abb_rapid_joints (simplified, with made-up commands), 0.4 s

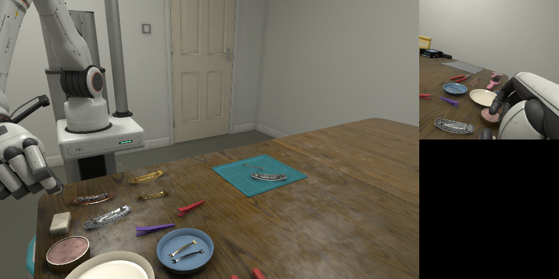R joints 38 17 131 85 62 -137, 579 -115 72, 36 42 -84, 92 0 40, 16, tips 24 40 154, 24 93 157, 9 62 105, -14 57 94, -31 56 84. Torso joints 394. Camera 1123 -87 368, -80 48 -35, 51 86 2
MoveAbsJ [38.1,17.4,131.1,85.1,61.9,-137.2], v10, fine, tool0;
g_MoveTo 16.3;
Set_thumb [24.1,40.0,154.5];
Set_index [24.1,93.4,156.8];
Set_middle [9.0,61.9,105.4];
Set_ring [-13.8,57.3,93.5];
Set_little [-30.7,55.6,84.2];
Set_torso [393.9];

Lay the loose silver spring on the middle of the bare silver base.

Stop;
